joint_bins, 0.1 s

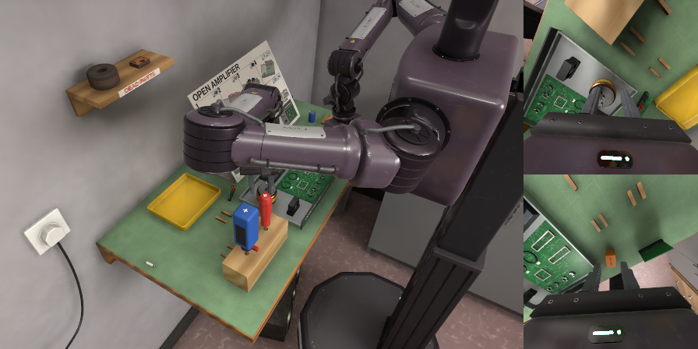R joints 100 51 -122 136 -65 -4 21, 272 -162 51, -13 8 -99, -50 -86 0, 36. L joints 100 34 -113 115 -71 0 111, 401 118 70, 0 0 -100, 84 53 0, 38. Torso joints 773. Base. Camera 33 731 804, 37 -62 -69, -86 -51 -1

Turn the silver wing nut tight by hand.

128 128 128 128 128 128 128 82 127 124 130 127 127 128 131 89 128 128 128 128
